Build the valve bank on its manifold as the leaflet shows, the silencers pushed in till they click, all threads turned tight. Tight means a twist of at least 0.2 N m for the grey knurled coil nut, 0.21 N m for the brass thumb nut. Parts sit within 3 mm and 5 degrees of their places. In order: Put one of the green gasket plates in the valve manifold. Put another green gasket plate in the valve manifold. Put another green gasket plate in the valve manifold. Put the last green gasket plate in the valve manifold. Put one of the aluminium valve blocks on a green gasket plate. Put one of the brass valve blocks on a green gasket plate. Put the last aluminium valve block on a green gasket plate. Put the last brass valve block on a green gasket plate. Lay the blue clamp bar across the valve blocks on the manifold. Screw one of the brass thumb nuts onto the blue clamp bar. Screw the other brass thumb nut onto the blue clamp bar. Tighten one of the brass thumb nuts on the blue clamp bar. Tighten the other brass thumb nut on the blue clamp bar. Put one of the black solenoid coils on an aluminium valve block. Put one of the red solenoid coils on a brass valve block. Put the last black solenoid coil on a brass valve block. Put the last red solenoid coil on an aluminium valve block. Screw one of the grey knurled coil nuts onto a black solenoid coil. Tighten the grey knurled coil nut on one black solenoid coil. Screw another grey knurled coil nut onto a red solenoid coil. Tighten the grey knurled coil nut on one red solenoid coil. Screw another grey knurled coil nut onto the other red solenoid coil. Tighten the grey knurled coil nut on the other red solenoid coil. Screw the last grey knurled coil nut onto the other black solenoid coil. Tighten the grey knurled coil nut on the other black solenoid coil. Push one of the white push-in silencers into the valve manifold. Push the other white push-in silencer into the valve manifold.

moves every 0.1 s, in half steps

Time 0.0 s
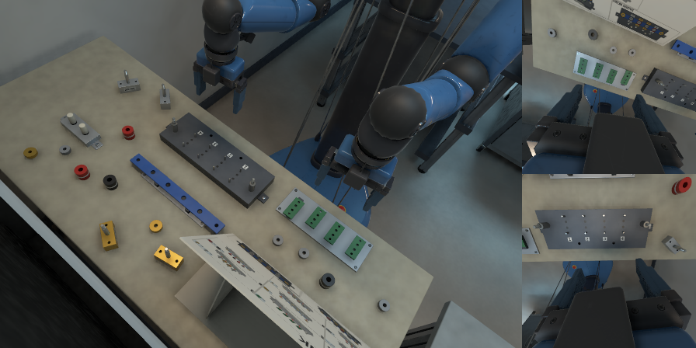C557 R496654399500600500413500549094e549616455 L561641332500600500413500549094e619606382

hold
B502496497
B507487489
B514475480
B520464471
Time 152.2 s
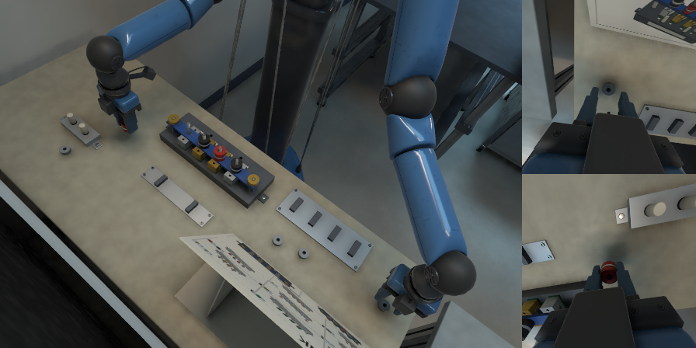C557 R437683399500600500422500563029e486616461 L598689290500600500422500563039e585606365

R545420494
R563430491
R575440489
R579444487
R581444487
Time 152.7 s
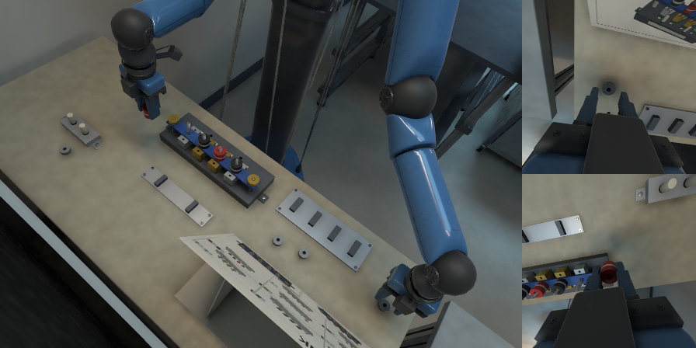C557 R456665396499600500422499563029e487615469 L598689291500600500422500563039e585606365

R581444489
R579446489
R577452489
R565478490
R549508492
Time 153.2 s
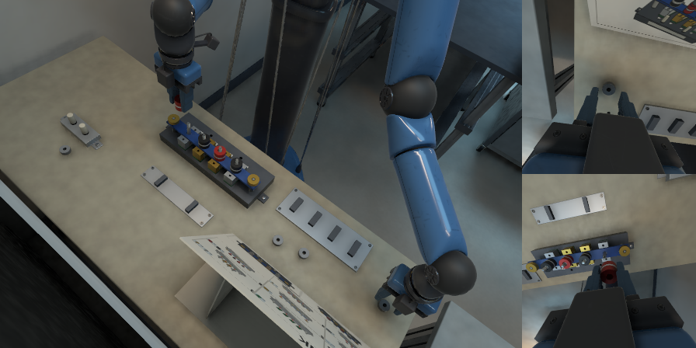C557 R475655393500600500422500563029e481615471 L598689290500600500422500563039e585606365

R527522494
R508524499
R500514500
R500504500
hold
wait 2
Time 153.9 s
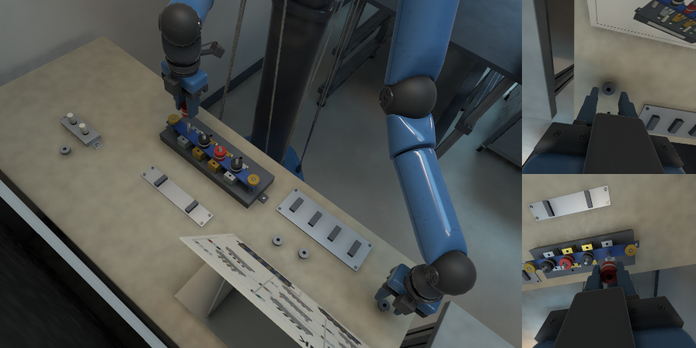C557 R477659393500600500422500563029e480615471 L598689291500600500422500563039e585606365

R500520500
R500538500
R500542500
R500536498498500500500
R500532500
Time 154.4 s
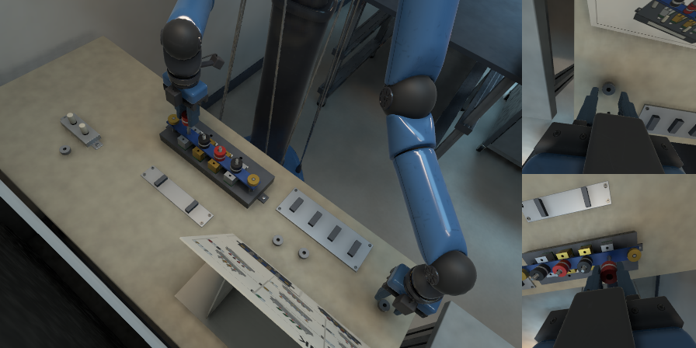C557 R477666393500600500422500563029e481615472 L598689290500600500422500563039e585606365

R500530500
R500534500
R500536500
R500530500
R500520500
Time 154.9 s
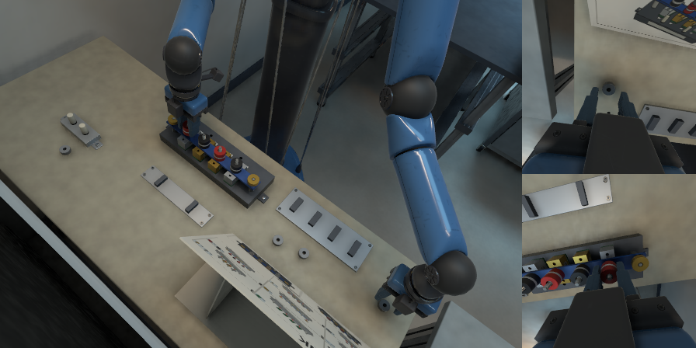C557 R477676393500600500422500563029e481615473 L598689290500600500422500563039e585606365

R500510502
hold
hold
R500500500500500500510 L496506496
L495514492
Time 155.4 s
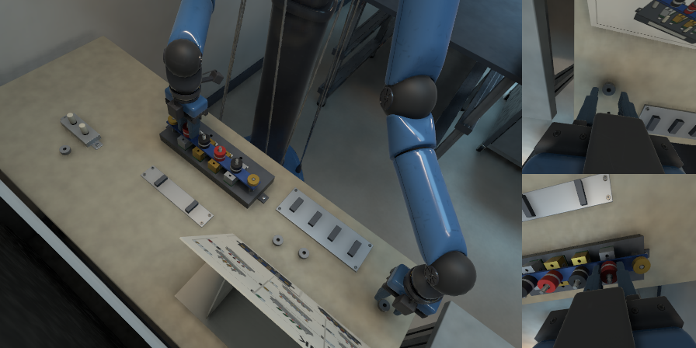C557 R477678393500600500422500563029e481615473 L598690290500600500422500563039e585605365

L497520494
L500522498
L500518500
L500514500
L500508500
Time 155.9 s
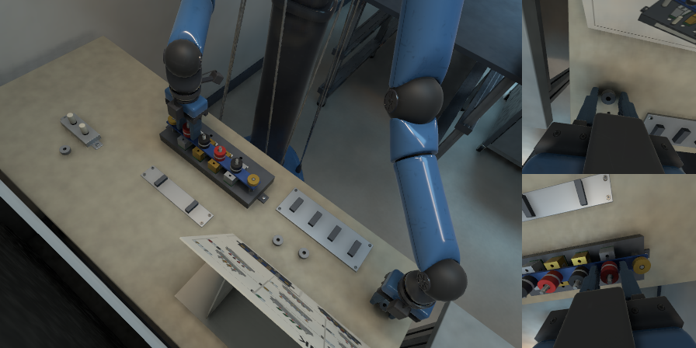C557 R477678393500600500422500563039e481615473 L598695289500600500422500563039e586603361

hold
hold
L500498500498500500476
L500500500
L500502500500500500500
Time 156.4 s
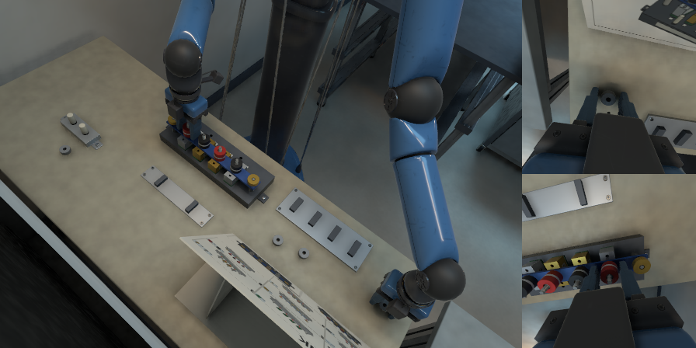C557 R477678393500600500422500563039e481615473 L598695289500600500422500563039e586603361

hold
hold
hold
hold
hold
